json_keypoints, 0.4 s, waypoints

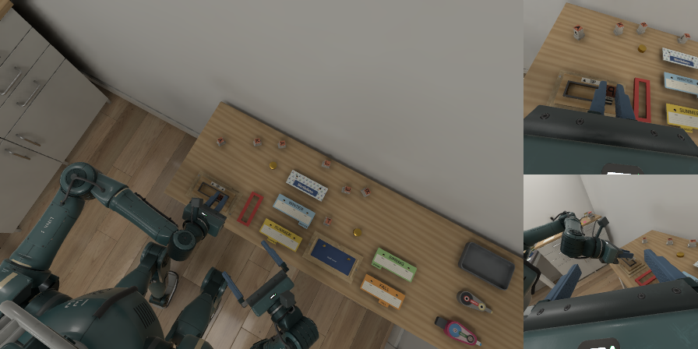R 337 -239 208, 47 86 -19, 87 -49 -9, 110. L 466 -93 76, 75 -8 -65, -11 -99 0, 16. Base. Camera 393 -254 1014, 20 8 -98, 38 -92 0
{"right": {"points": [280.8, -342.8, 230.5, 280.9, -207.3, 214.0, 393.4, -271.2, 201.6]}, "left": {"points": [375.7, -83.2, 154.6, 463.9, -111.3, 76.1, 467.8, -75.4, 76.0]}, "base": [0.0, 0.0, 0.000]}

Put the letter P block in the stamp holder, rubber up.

{"right": {"points": [280.8, -342.7, 230.3, 280.9, -207.2, 213.7, 393.4, -271.1, 201.4]}, "left": {"points": [375.7, -83.1, 149.4, 464.2, -108.3, 70.8, 467.4, -78.4, 70.6]}}
